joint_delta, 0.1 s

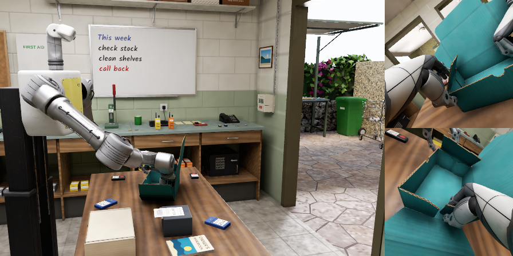R joints 53 29 -84 94 64 -39 0, 521 43 17, -12 -2 -99, 20 98 -5, 0, tips 17 39 134, 25 52 134, 6 52 133, -11 53 130. L joints -12 45 -49 116 -60 -58 98, 437 264 85, 57 8 -82, -81 -12 -57, 59, tips 12 -13 134, 24 -89 136, 7 -88 135, -11 -88 132. Torso joints 866. Base. Camera 689 -1428 619, -2 98 -17, 100 2 0

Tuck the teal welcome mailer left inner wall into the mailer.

R498487491469543502474500t502524492i497490496m500497499r500499499 L513564493496491602540498t500498500i501501500r500500500 T498 B500500500
